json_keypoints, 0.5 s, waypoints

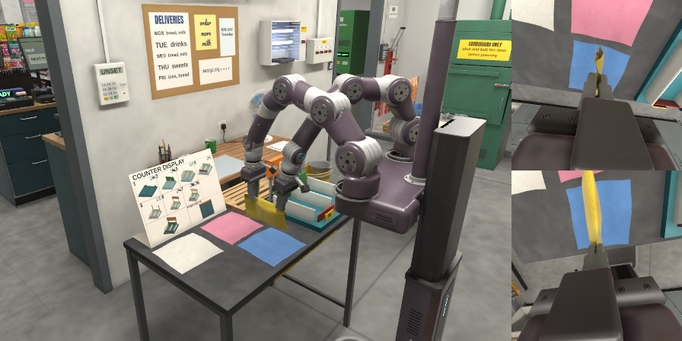R 365 146 199, 23 1 -97, 0 -100 -1, 2. L 499 145 196, 1 0 -100, 1 -100 0, 9. Base. Camera -365 1127 832, 61 -70 -37, -76 -65 -1
{"right": {"points": [337.0, 145.5, 316.0, 365.0, 157.3, 199.4, 365.0, 135.1, 199.3]}, "left": {"points": [498.0, 145.0, 316.1, 498.9, 130.9, 196.1, 498.7, 159.4, 196.1]}, "base": [0.0, 0.0, 0.000]}

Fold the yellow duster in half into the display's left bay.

{"right": {"points": [337.2, 144.8, 316.1, 365.2, 155.4, 199.5, 365.2, 135.4, 199.4]}, "left": {"points": [498.2, 144.3, 316.1, 499.1, 130.9, 196.1, 499.0, 157.8, 196.1]}, "base": [15.3, -131.4, 0.000]}
